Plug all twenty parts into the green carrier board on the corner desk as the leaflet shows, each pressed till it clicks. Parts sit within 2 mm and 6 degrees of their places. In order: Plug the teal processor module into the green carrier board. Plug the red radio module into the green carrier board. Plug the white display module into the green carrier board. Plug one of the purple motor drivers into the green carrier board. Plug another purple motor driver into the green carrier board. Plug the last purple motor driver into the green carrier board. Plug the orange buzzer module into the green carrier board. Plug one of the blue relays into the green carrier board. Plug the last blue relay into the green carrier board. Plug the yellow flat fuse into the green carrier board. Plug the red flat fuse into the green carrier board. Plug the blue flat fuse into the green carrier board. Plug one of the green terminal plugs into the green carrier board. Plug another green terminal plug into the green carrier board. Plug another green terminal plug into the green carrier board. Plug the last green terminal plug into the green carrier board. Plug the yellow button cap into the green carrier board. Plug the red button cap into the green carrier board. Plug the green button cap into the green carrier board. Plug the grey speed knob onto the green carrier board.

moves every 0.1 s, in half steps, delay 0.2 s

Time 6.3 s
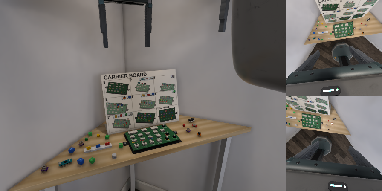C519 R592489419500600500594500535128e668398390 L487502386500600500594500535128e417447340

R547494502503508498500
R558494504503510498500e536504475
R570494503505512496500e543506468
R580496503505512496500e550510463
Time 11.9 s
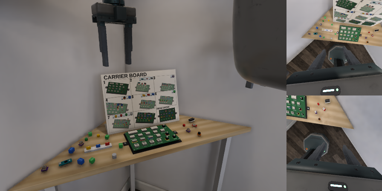C519 R614544405500600499593500536074e695489383 L477518384500600499578500562073e412455333

R440610510 L424610479501440502487e473554438
R440610513 L424610482500440500500e475552436
R441610512 L424610482500440500486e480552440
R446610511 L422612483500440500500e482548443
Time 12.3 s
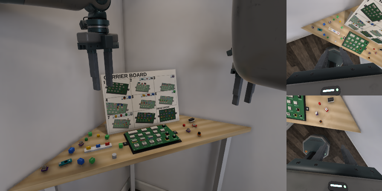C519 R604563408501600499593500536060e686504386 L464537381500600500552500585046e406465322

R453604508 L424610482501440502500
R468586507 L424610482501440502500
R480562503 L424610482501440502500
R491536502 L424610482501440502500
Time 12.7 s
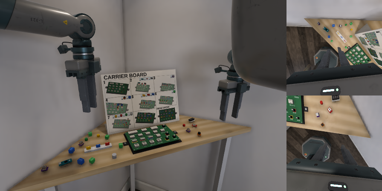C519 R595581410501600499593500536060e676517385 L451556379500600499519500598032e403474312

L424610482501440502500
L425610484503440500500
L425610484503440500500
L434610485501444502500
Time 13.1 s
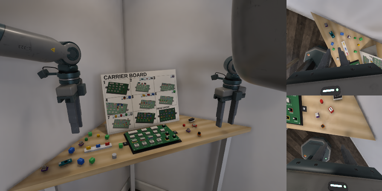C519 R593588410501600500593500536060e673521384 L439575376500600499484501599032e402482305

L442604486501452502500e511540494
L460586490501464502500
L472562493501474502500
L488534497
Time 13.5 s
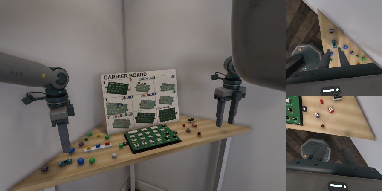C519 R593588410500600500593500536060e673521384 L427594374500600499454501589032e403489301

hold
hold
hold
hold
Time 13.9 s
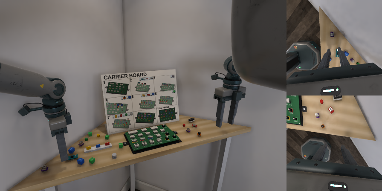C519 R593588410500600500593500536060e673521384 L425600373500600500447500585032e404493301

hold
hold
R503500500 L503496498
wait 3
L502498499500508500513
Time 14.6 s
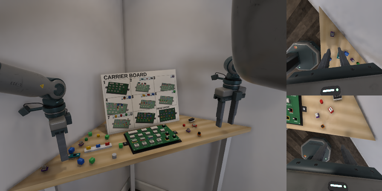C519 R593588410500600500593500536060e674521384 L425600373500600500447500585032e404492301

L503498500500520500526
L504498505500542500500
L506498508500562500500
L507498512500582500500
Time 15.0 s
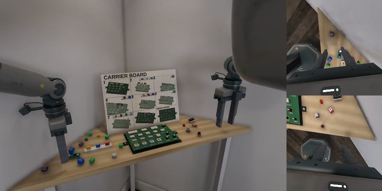C519 R593588410500600500593500536060e674521384 L425600373500600500452500588058e404492301

L509498516500596500500
L510498517500604500500
L512498516500608500500
L512498516500608500500e504488529
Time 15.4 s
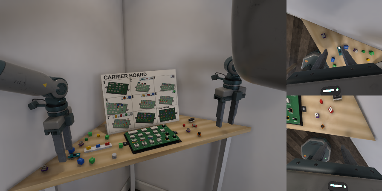C519 R593588410500600500593500536060e674521384 L426600376500600500498500600058e404492304

L510496517500608500500
L509498516500608500500
L509498516500606500500
L511498514500600500500
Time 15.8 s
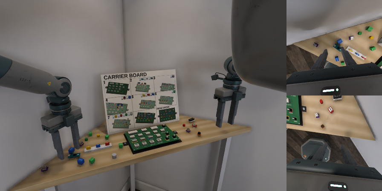C519 R593588410500600500593500536060e674521384 L428600379500600500557500582058e405490308

L508498511500588500500
L506498508500566500500
L504498505500546500500
hold
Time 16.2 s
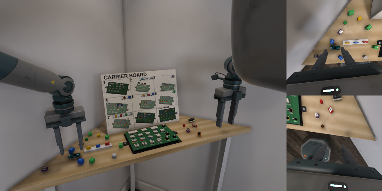C519 R593588410500600500593500536060e674521384 L429600381500600500592500538058e406489311

hold
hold
hold
L502500499
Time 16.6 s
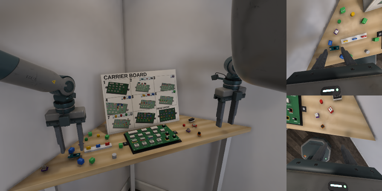C519 R593588410500600500593500536060e674521384 L429600382500600500597500524058e406489313

L502504499500502500500
L502518499
L503530498
L503536498
L502532499
hold
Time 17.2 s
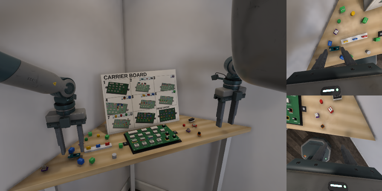C519 R593588410500600500593500536060e674521384 L430603382500600500597500523058e407490313

hold
hold
L502500499501500502460
L500500497501500502460
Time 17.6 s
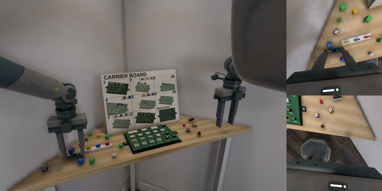C519 R593588410500600500593500536060e674521384 L430607382500600500597500523058e408493314

L500498497500500500460
L500498497500500500490
L502498499500500500490
L502498499500500500490
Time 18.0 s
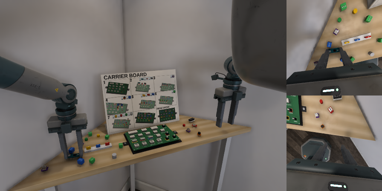C519 R593588410500600500593500536060e674521384 L430607382500600500597500523045e408493314

hold
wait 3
L502482499
L503462500
L509436506
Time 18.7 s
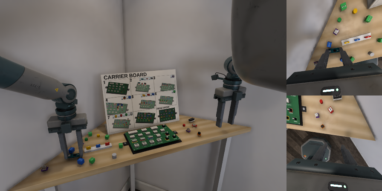C519 R593588410500600500593500536060e674521384 L430607382500600500597500523045e408493314

L521422512e490460507
L547434529500496500500e504470532
L575456546500494500500
L606480568500492500500
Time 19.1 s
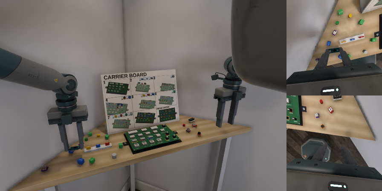C519 R593588410500600500593500536060e674521384 L432597384500600500597500523045e406489313

L625490583500492500500
L639496591500492500500
L645498593500492500500
L648498594500492500500
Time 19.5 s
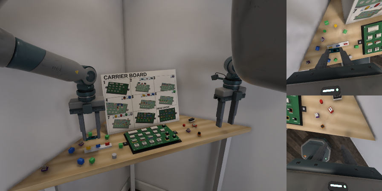C519 R593588410500600500593500536060e674521384 L449594395500600500596500528045e412488325

L644500592502492499500
L630508583502492499500
L611518571503492500500
L581524551
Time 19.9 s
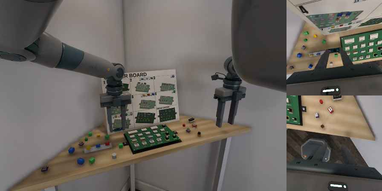C519 R593588411500600500593500536060e674521384 L473594411500600499595500532045e427493344

L555524533503496500500
L528516517
hold
hold
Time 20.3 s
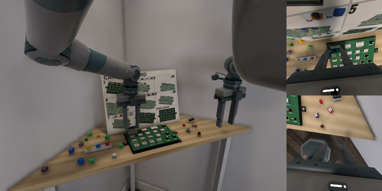C519 R593588411500600500593500536060e674521384 L487598420500600500593500535045e441497355

hold
hold
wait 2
L498498497
hold
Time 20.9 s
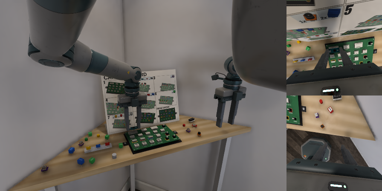C519 R593588410500600500593500536060e674521384 L487599421500600500593500536045e442498356

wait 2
L498506497
L498514497
L498520497
L499518496500500500500
L495514494
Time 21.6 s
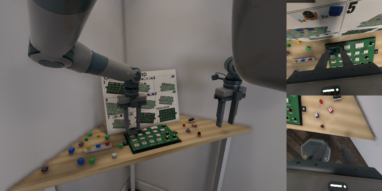C519 R593588410500600500593500536060e674521384 L487600421500600500593500536045e442499356

L493510490
L494508492
L497508492
L504510495
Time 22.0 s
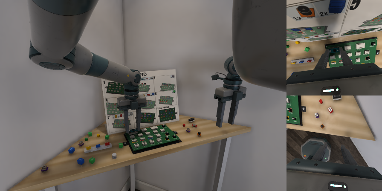C519 R593588410500600500593500536060e674521384 L487602421500600501593499536045e443500356

L508510497
L506512495
L502514493
hold
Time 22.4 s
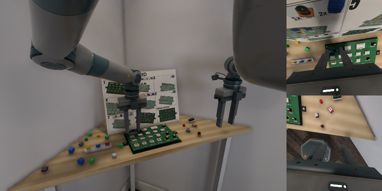C519 R593588410500600500593500536060e674521384 L487602421499600501593500536045e443500356

hold
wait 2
L500516493
L500518493
L500520493
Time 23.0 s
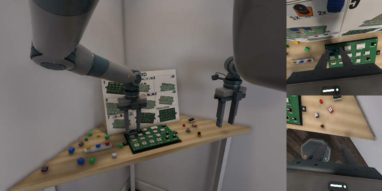C519 R593588410500600500593500536060e674521384 L487602421500600501593500536045e444500356

L500520493
hold
hold
hold
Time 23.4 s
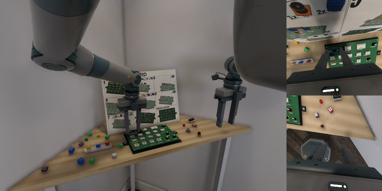C519 R593588410500600500593500536060e674521384 L487603421500600501593500536045e444501356

L500508493
L499498496499500498510
L499496496499500498508
hold
hold
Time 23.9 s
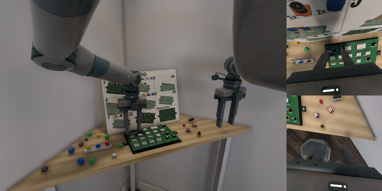C519 R593588411500600500593500536060e674521384 L487603421500600500593500536055e444501356

R498496497500498500489 L499492496
R492498506500492500500 L499480496
R483500520500482500479 L495462494
R465506546500464500500 L487436480
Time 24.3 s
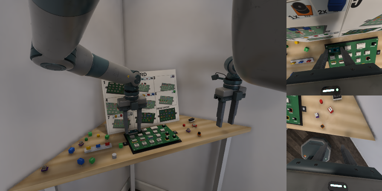C519 R593588410500600500593500536049e674521384 L487603421500600500593500536053e443501356

R449514571500446500488 L477418460
R428526597500428500500 L460426427
R417538613501418502500 L446448398
R417546613501416502500 L431474372
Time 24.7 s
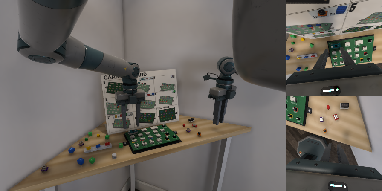C519 R587590419500600499583500556025e668521389 L485592417500600501593500536053e438496354

R426548601503424500500 L424488357
R445540577503442500500 L418496349e408482384
R463528550503460500500 L419500343e413476378
R482514526503478500500 L419500343e421476372
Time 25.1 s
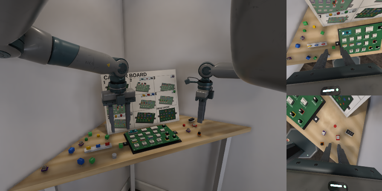C519 R574597437500600499549501587025e651521399 L474587397500600501593499536053e422490340

L423500348
L429500363
R502500499 L439500383
L455498414498500501500
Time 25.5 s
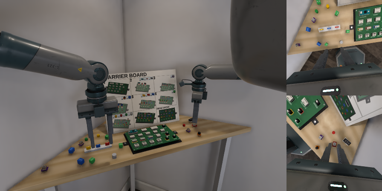C519 R570600442500600499537501593025e644521402 L460587371500600501593499536053e407486317

L472498443
L487500470
L496500485
hold
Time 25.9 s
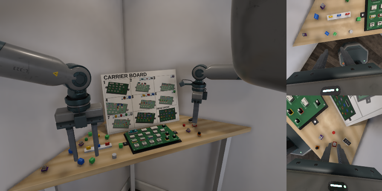C519 R570600442500600500537500593025e644521402 L453587357500600501593500536053e401484301

L500498497
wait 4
L503498500
hold
hold
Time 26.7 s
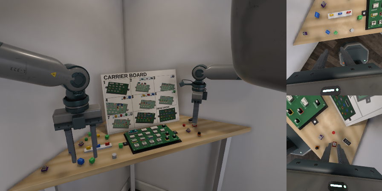C519 R570600442500600500537500593025e644521402 L452588356500600500593500536053e401483299

hold
R502500499
R502502499500502500500
R502514499
R502526499500504500500
R502530499
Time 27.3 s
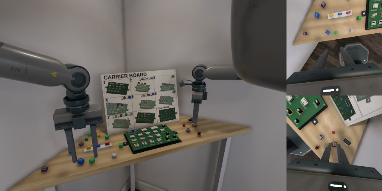C519 R570601442500600500537500593025e644521402 L453588356500600500593500536053e401483299

R502526499
hold
R502506499
hold
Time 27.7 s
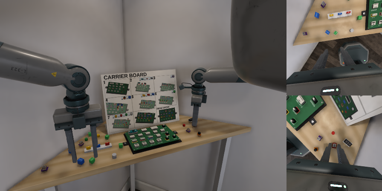C519 R570605442500600500539500592025e643523401 L453588356500600500593500536053e401483299

R502500499501500502475
hold
hold
hold
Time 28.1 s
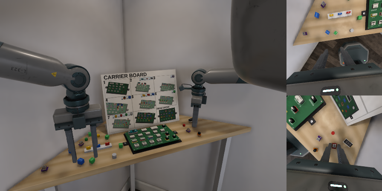C519 R570606442500600500539500592014e643523400 L453588356500600500593500536053e401483299

hold
hold
R496482498
R489462496500496500500
R467436492500488500500
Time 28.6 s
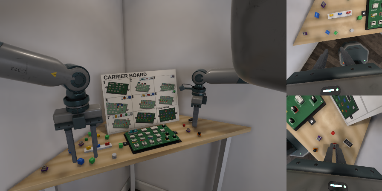C519 R570606442500600500539500592012e643523400 L453588356500600500593500536053e401483299

R444424485500480500500
R409434479500470500500e434478535
R383458471499462498500
R364480469499456498500
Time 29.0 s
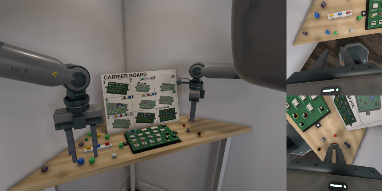C519 R564596441500600500532500595012e641521403 L453588356500600500593500536053e401483299

R355490467500454500500
R351494465501454502500
R350496463501454502500
R349498466501454502500 L503498498
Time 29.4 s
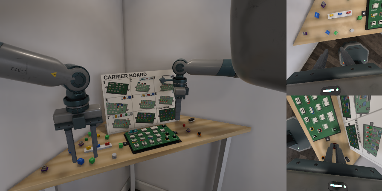C519 R541593436500600499507501600012e624519407 L452588356500600500593500536053e401483299

R354500465501454502500
R367508470501458502500
R387518473501462502500
R418524481501472502500
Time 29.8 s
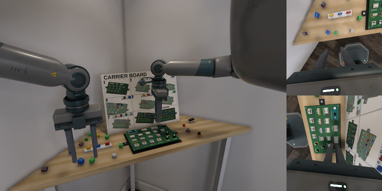C519 R516593430500600499480501598012e600518407 L453588356500600500593500536053e401484299

R448524487501480502500
R474516492
hold
hold
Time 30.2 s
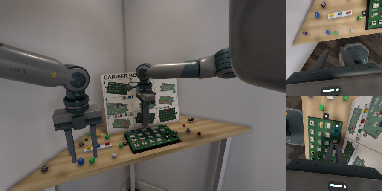C519 R502597427500600499465501594012e583517403 L452588356500600500593500536053e401484300

hold
R502506499
R502514499
R503518498
R505516496
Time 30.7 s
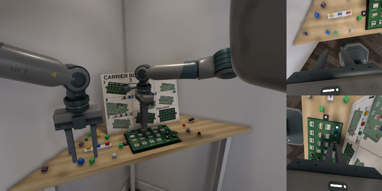C519 R501598427500600500464500593012e582517402 L453588356500600500593500536053e401484300

R509512498
R513510500
R512510499
R508508497
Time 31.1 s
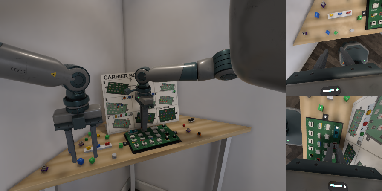C519 R501601427500600500464500593012e582519402 L453588356500600500593500536053e401484300

R501508494
R497510492
R498512494
R502514493
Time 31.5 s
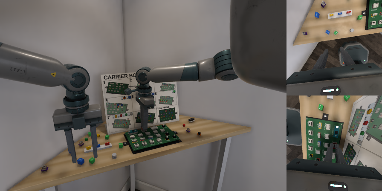C519 R501601427499600500464500593012e582519402 L453588356500600500593500536053e401484300

R504512495
hold
hold
hold
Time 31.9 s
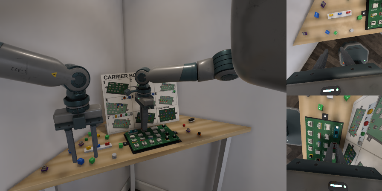C519 R501601427500600500464500593012e581519401 L453588356500600500593500536053e401484300

R504506495
hold
R504504495
R502498496
R503496498500500500510
R503496498500500500508
hold
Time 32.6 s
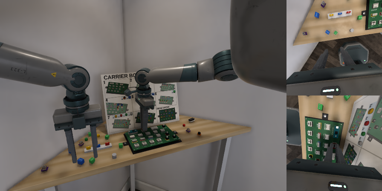C519 R501602427500600500464500593012e581519401 L453588356500600500593500536053e401484300

hold
hold
hold
hold
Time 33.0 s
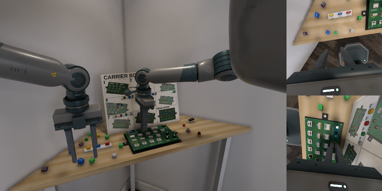C519 R501602427500600500464500593012e581519401 L452588356500600500593500536053e401484299

hold
R506488501500504500500
R512472503500514500500e510488513
R528462511500534500500
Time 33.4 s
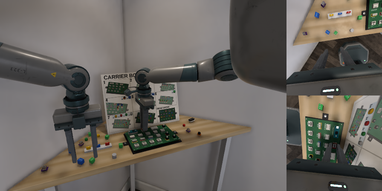C519 R501602427500600500464500593020e581519401 L453588356500600500593500536053e401484299

R549462518500558500500
R570472527498584501508
R589484535498602501500
R600492543500614500500
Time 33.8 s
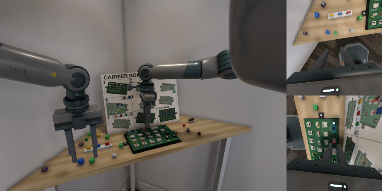C519 R506596429500600500485500599020e586518404 L453588356500600500593500536053e401484300

R606498545499620498500
R606498545500622500500
R609500545500622500500e576522491
R609500545500622500500e573520490
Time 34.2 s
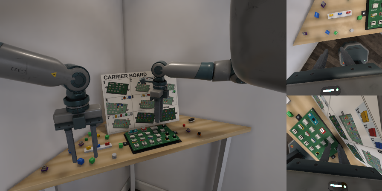C519 R522595436500600500549500587028e599522404 L453588356500600500593500536053e401484299

R609498545500622500500
R608500544500622500500
R608498544499622498500
R608498544499622498500
